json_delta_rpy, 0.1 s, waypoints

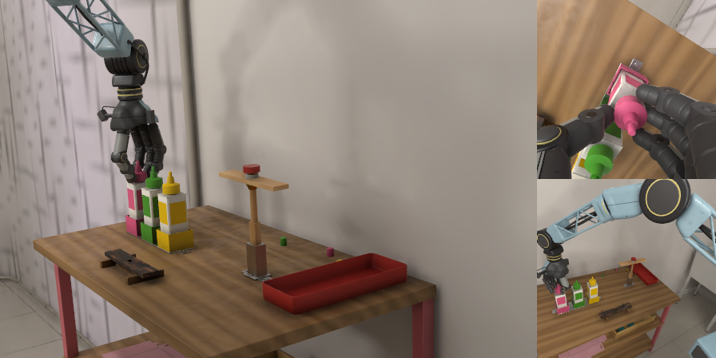R 676 596 157, 1 0 -100, 84 54 1, 34, tips 0 -25 175, 30 19 176, 0 32 179, -30 19 176. Camera 165 -1229 516, 42 88 -21, 90 -44 -5

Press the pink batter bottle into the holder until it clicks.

{"arm": {"position": {"x": 2.6, "y": 0.8, "z": 0.2}, "rotation": {"roll": -0.1, "pitch": 0.1, "yaw": -1.0}, "grip": 0.23, "thumb": {"thumb_x": 0.0, "thumb_y": -0.5, "thumb_z": -0.5}, "index": {"index_x": 0.0, "index_y": 0.3, "index_z": -0.1}, "middle": {"middle_x": 0.0, "middle_y": 1.2, "middle_z": 0.0}, "ring": {"ring_x": 0.0, "ring_y": 1.0, "ring_z": 0.0}}}
